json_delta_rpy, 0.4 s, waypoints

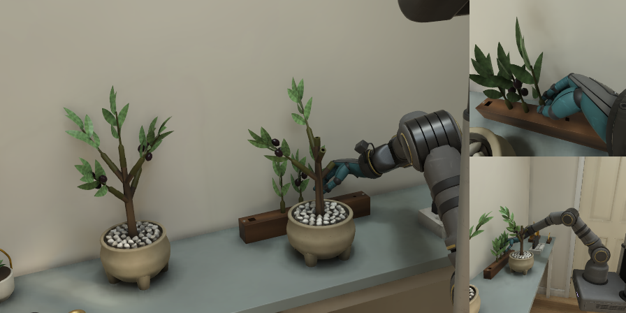R 618 -43 83, 15 77 -62, 98 -19 0, 6, tips 12 28 104, 18 46 105, 3 46 105. Base. Camera -599 711 728, 85 -38 -36, -43 -90 -7

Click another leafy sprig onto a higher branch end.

{"arm": {"position": {"x": -2.8, "y": -8.2, "z": 14.0}, "rotation": {"roll": 0.4, "pitch": -0.6, "yaw": -0.5}, "grip": 0.00, "thumb": {"thumb_x": 0.8, "thumb_y": 5.7, "thumb_z": -1.6}, "index": {"index_x": -0.2, "index_y": -4.0, "index_z": -1.1}, "middle": {"middle_x": 0.4, "middle_y": -1.6, "middle_z": -1.1}}, "base": {"forward": 0.2, "left": 0.1, "turn_left": 0.0}}
